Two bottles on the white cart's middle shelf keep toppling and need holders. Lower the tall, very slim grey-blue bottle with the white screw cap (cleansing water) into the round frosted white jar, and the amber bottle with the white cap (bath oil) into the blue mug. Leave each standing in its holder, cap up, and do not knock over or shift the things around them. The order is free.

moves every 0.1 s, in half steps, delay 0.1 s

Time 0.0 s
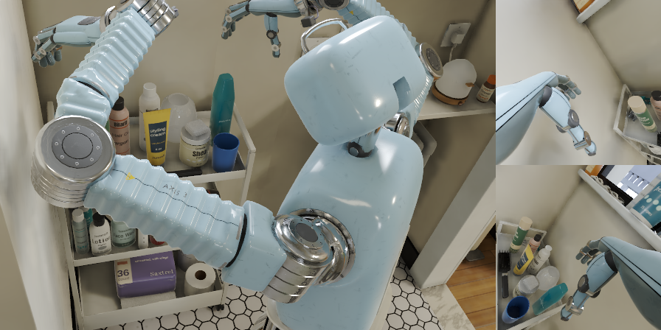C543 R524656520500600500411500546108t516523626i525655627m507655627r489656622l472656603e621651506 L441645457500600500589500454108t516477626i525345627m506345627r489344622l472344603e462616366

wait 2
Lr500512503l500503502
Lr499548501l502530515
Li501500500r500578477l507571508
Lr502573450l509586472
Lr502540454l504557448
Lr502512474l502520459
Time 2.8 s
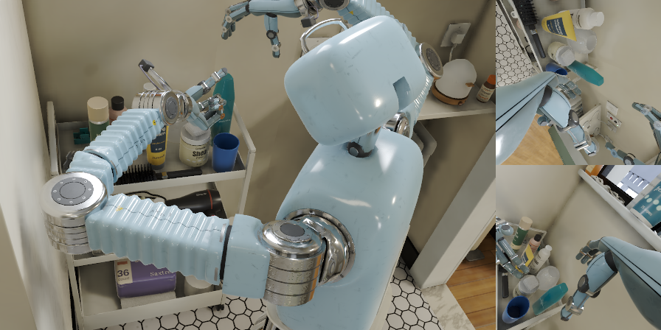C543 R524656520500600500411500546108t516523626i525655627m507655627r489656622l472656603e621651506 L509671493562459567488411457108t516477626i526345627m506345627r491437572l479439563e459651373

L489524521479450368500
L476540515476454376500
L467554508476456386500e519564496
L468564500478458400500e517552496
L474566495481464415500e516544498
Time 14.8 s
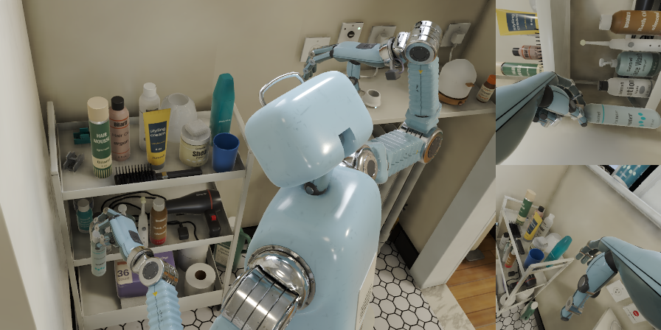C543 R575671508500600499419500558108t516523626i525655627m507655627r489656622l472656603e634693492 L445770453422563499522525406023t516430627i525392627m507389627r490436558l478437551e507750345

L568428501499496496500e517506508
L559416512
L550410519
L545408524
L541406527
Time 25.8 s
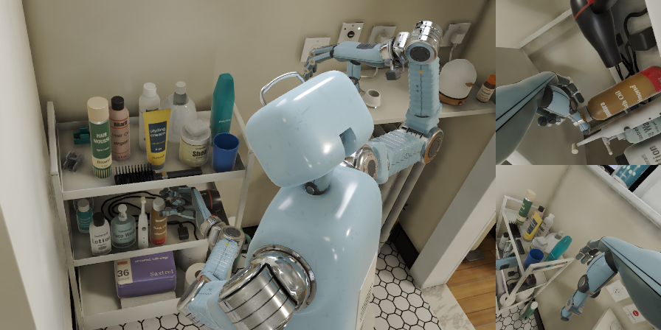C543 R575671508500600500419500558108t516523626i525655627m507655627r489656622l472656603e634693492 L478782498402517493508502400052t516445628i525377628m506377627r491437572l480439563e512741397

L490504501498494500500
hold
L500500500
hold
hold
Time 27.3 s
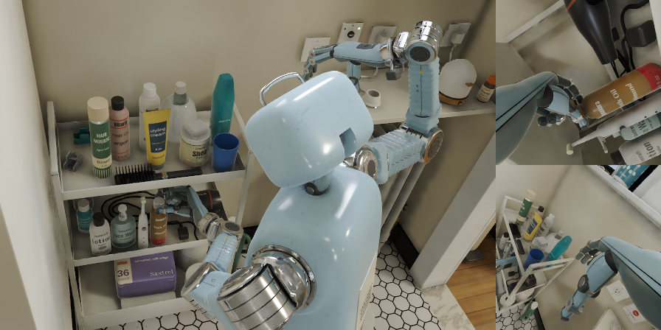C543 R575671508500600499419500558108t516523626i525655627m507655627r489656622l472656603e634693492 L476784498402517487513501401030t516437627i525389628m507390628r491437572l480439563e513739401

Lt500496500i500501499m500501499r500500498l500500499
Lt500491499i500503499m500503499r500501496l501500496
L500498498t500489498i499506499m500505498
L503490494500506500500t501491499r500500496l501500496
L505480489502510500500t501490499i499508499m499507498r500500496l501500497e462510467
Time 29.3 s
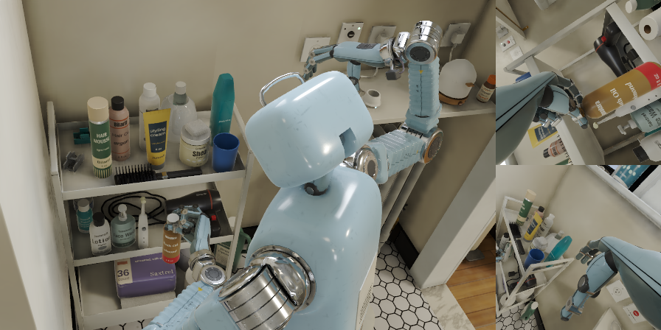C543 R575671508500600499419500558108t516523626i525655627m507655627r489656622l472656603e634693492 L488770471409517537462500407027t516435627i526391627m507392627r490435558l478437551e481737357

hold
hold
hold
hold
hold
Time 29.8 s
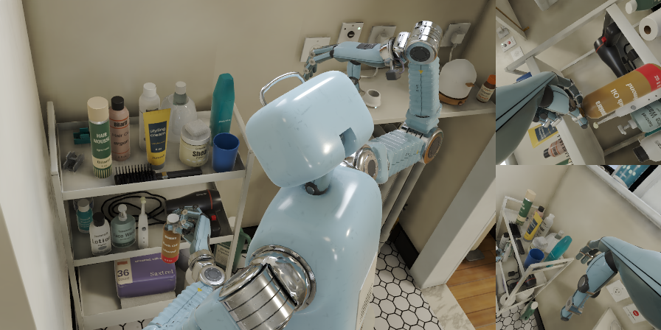C543 R575671508500600499419500558108t516523626i525655627m507655627r489656622l472656603e634693492 L488769472409517537462500407027t516434627i526391627m507392627r490435558l478437551e481737357

hold
hold
hold
hold
L516474498500512500500
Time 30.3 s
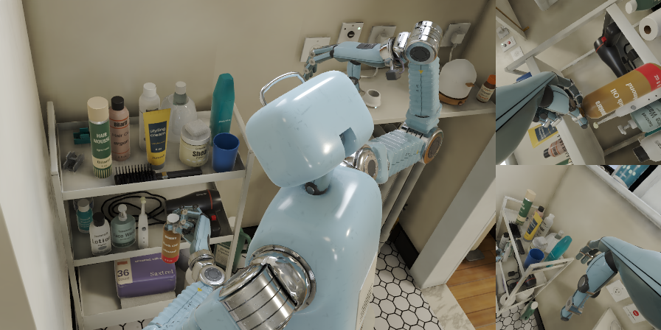C543 R575671508500600499419500558108t516523626i525655627m507655627r489656622l472656603e634693492 L488769472409517537462500407027t516434627i526391627m507392627r490435558l478437551e481737357

L534446498500524500500
L547428498500530500500
L552418501502534500500e447450503
L554412503502534498500e443440517
L554410507500534498500
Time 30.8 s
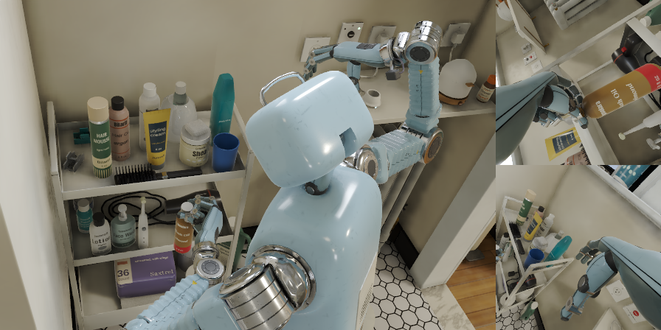C543 R575671508500600499419500558108t516523626i525655627m507655627r489656622l472656603e634693492 L498755472419517556443501418027t516434627i526391627m507392627r490435558l478437551e472729356

L551408513500532500500
L547406514500530500500
L544404518500528500500e453414552
L542404519500526500500e458406557
L538402519500524500500
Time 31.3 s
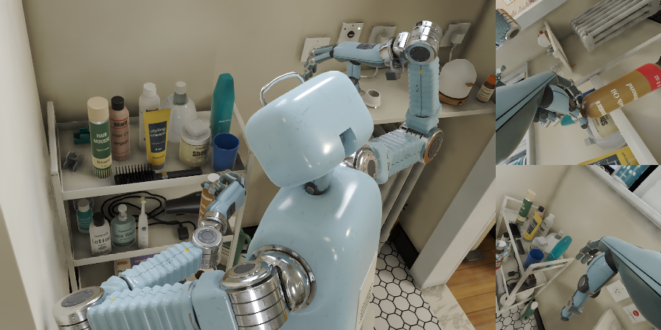C543 R575671508500600499419500558108t516523626i525655627m507655627r489656622l472656603e634693492 L513730477439518577422501438027t516434627i526391627m507392627r490435558l478437551e458709366

L532400520500520500500
L525398523500514500500
L521398527500510500500
L514400532500500500500e502398549
L509404539502490500500e513404556
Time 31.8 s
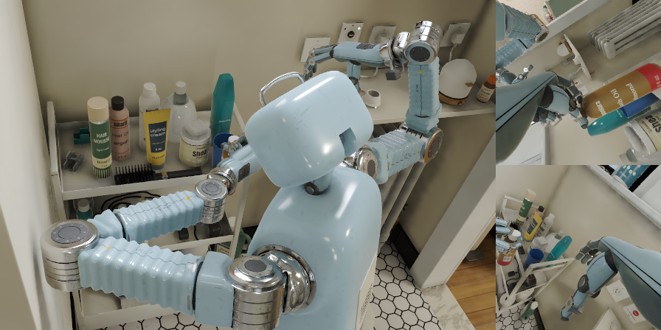C543 R575671508500600499419500558108t516523626i525655627m507655627r489656622l472656603e634693492 L522702483452518586412500452027t516434627i526391627m507392627r490435558l478437551e452681380

L501420553502480500500e524422564
L496438564502474500500e532442569
L491462573502472500500e539468574
L486484577502472500500e541490572
L485494569502476500500e537502559
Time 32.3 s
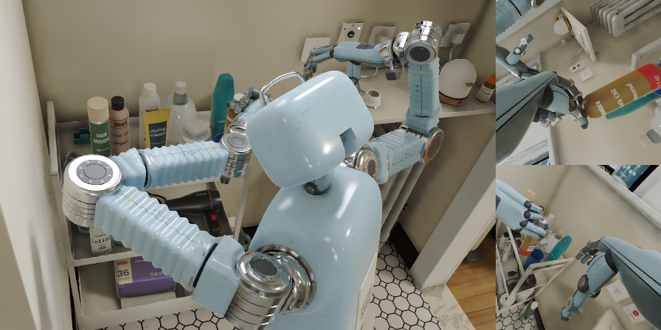C543 R575671508500600500419500558108t516523626i525655627m507655627r489656622l472656603e634693492 L521683499437518576423500436027t516434627i526391627m507392627r490435558l478437551e460662398

L489498551502482500500e531506544
L495500526502490500500e517506524
L497502508e503504506
L496500499502500500500
L498498498
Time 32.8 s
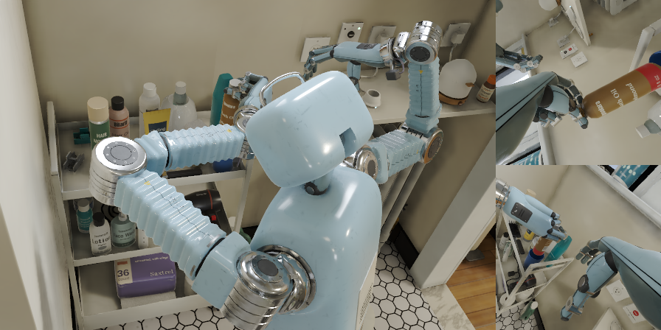C543 R575671508500600499419500558108t516523626i525655627m507655627r489656622l472656603e634693492 L519683510427518566433501426027t516434627i526391627m507392627r490435558l478437551e466662409

hold
hold
Lt499490499m500507499
hold
hold
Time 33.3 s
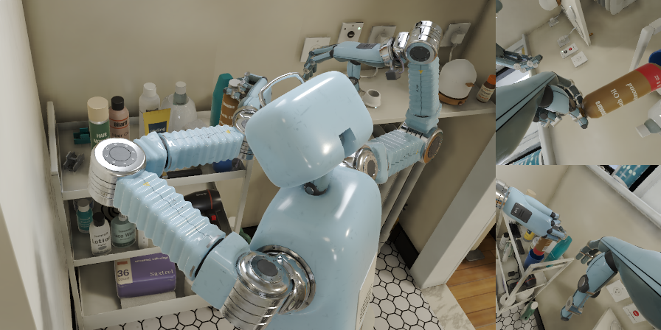C543 R575671508500600499419500558108t516523626i525655627m507655627r489656622l472656603e634693492 L518683510427517566433501426027t516434627i526391627m507391627r490435558l478437551e466662408

hold
hold
L500500500
L500512502502500500500
L502528502504500499500
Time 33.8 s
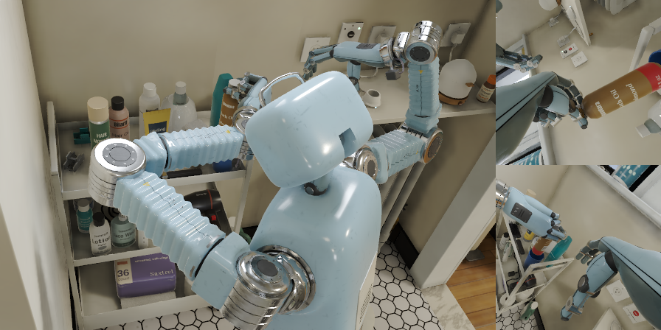C543 R575671508500600499419500558108t516523626i525655627m507655627r489656622l472656603e634693492 L518683510427517566433501426026t515434627i526391627m507391628r490435558l478437551e466662408

L500544502
L500554500502500500500
L500560500e504548502
L500564500e504546501
L500560498e504544499
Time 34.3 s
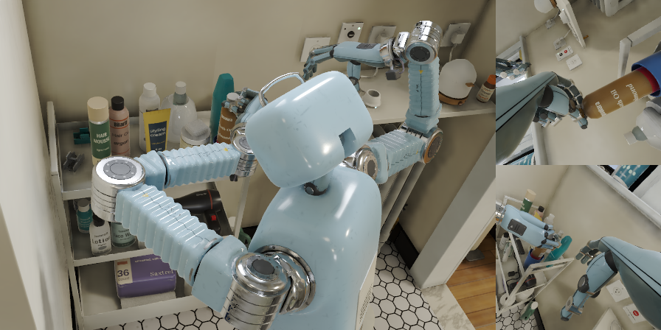C543 R575671508500600499419500558108t516523626i525655627m507655627r489656622l472656603e634693492 L518696511427516567433503426026t515434627i526391627m507391628r490435558l478437551e466675409

L500552498
L500538498
L500526498
L500518498
L500512500
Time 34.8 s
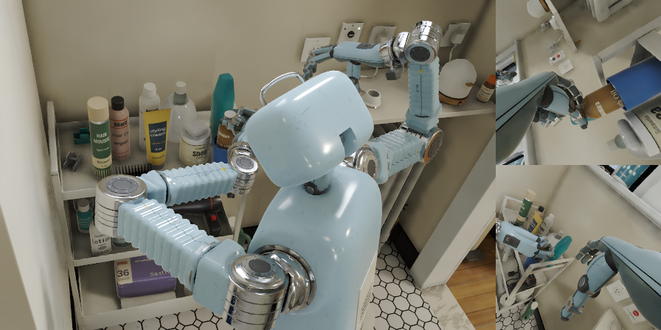C543 R575671508500600499419500558108t516523626i525655627m507655627r489656622l472656603e634693492 L518709511427516567433503426026t515434627i526391627m507391628r490435558l478437551e467685408

hold
hold
Lt502490498
L500502498
Lt501493499i499505499m500506498
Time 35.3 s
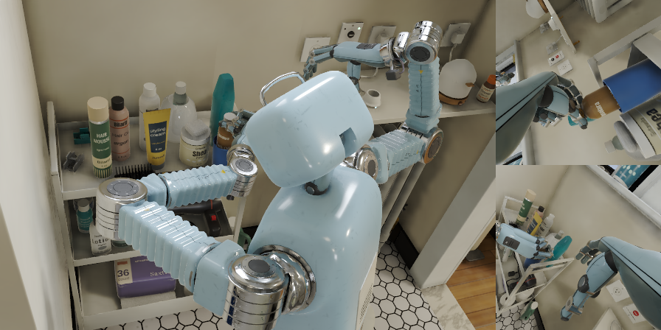C543 R575671508500600499419500558108t516523626i525655627m507655627r489656622l472656603e634693492 L518710511427516567433503426027t515435627i526391627m507391628r490435558l478437551e468686408

Lt500497500i500502500m500502500
Lt500501500i500499500m500499500
Lt500503500i500497500m500496500
Lt500504500i500495500m500495500
Lt501512500i500485499m500485499r500503504l501502504
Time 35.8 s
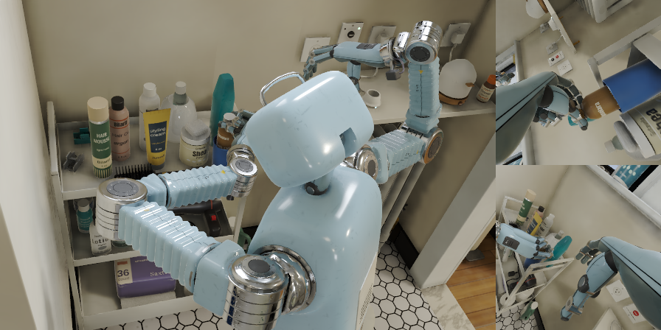C543 R575671508500600499419500558108t516523626i525655627m507655627r489656622l472656603e634693492 L518711511427516567433503426031t515437627i525390627m507390628r490435558l478437551e467686408

Lt501512501i500486500m500488500r500501505l501501504
Lt501506501i500492500m500493500r500501509l501501507
Lt500501500i500499500r500500507l501500503
Lt500497500i500502500r500499505l501500502
Lr500500503l501500502
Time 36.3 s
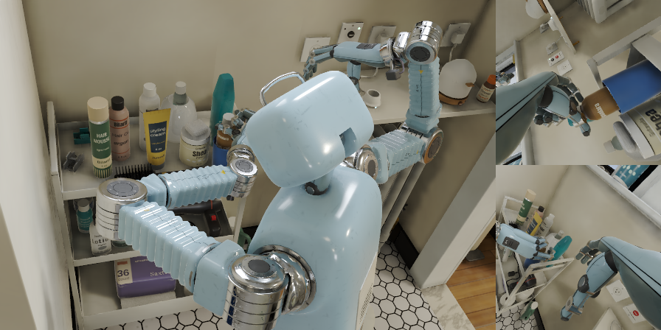C543 R575671508500600499419500558108t516523626i525655627m507655627r489656622l472656603e634693492 L518711511427516567433503426055t516447628i525375627m507376628r491437567l479439558e468686408

Li500501500r500500503
L500496498l501500502
L501486496r500500502l501500502
L503474494l501500502
L503466492502500498500
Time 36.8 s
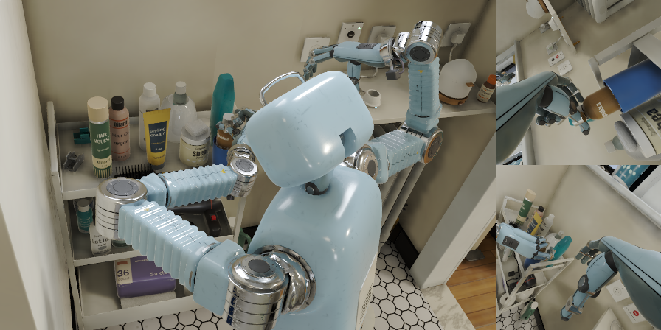C543 R575671508500600499419500558108t516523626i525655627m507655627r489656622l472656603e634693492 L518709511427516567433503426052t516445628i525377627m507377628r491437571l479439561e467686408

L503460492l501500501e496472501
L503452494e496460503
L504440497e496454501
L500426500e498444502
L498420502e498434500
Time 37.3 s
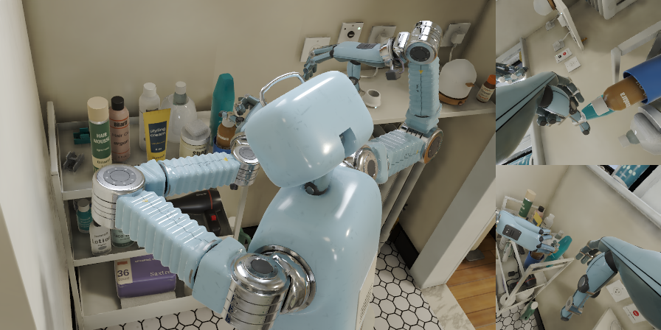C543 R575671508500600499419500558108t516523626i525655627m507655627r489656622l472656603e634693492 L519697509428516567433504426052t516445628i525377627m507377628r491437572l480439562e466677409

L495428505
L497444508498500502500
L497470506
hold
hold
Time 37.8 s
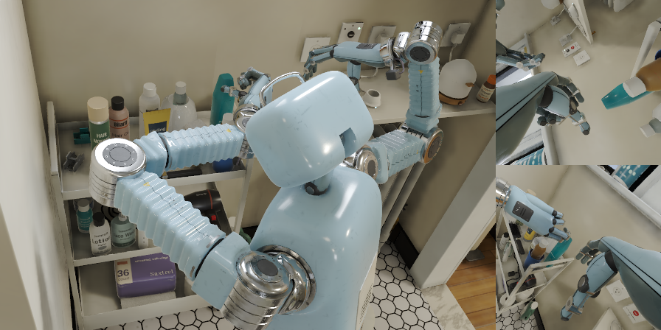C543 R575671508500600499419500558108t516523626i525655627m507655627r489656622l472656603e634693492 L519681511427516567433503426052t516445628i525377627m507377628r491437572l480439562e466662408

L500500498
hold
hold
hold
hold
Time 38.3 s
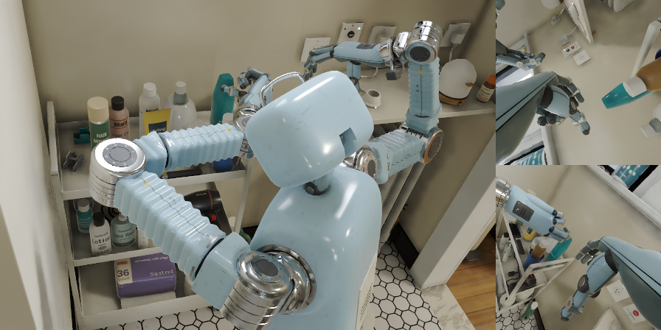C543 R575671508500600499419500558108t516523626i525655627m507655627r489656622l472656603e634693492 L519681511427516567433503426052t516445628i525377627m507377628r491437572l480439562e466663408

hold
hold
hold
hold
hold
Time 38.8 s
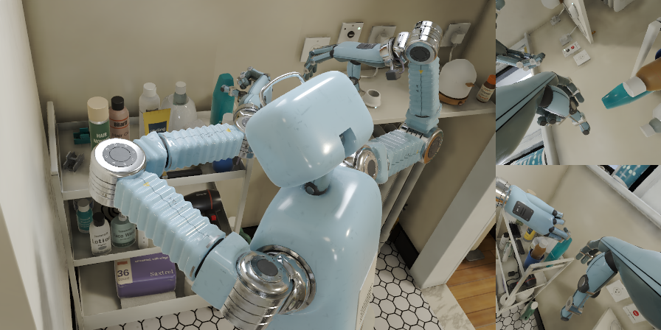C543 R575671508500600499419500558108t516523626i525655627m507655627r489656622l472656603e634693492 L519681511427516567433503426052t516445628i525377627m507377628r491437572l480439562e466663408

hold
hold
hold
hold
hold
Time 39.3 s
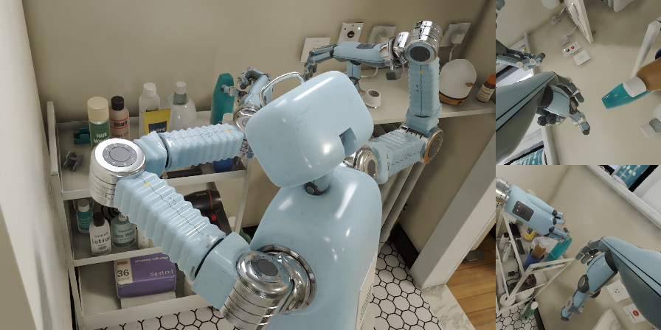C543 R575671508500600499419500558108t516523626i525655627m507655627r489656622l472656603e634693492 L519681511427516567433503426052t516445628i525377627m507377628r491437572l480439562e466663408

done
